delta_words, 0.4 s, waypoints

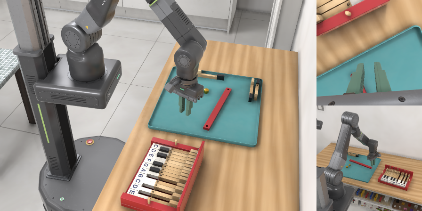R 91 845 1012, 0 100 0, -78 0 63, 17. Base. Camera 965, 0 63 78, 100 1 0

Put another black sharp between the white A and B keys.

R right 46 up 1 away 91 ccw 28 B500500500
